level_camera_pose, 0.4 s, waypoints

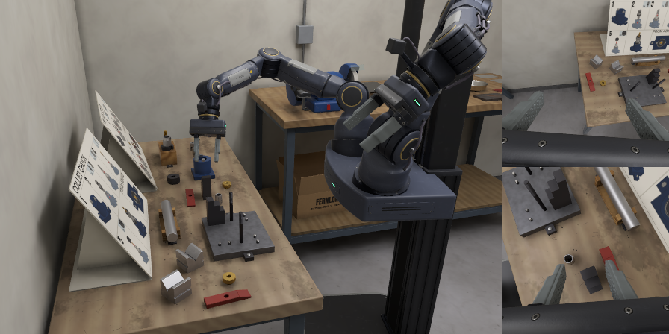R -142 548 1323, -4 85 -52, -100 0 7, 52. L 202 281 799, -73 68 -4, -6 0 100, 110. Base. Camera 1542, 0 40 92, 100 0 0
R464637581496585448400500507052 L551570450427568496494500600110 B500500500

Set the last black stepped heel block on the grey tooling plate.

R461647592513584447403500477052
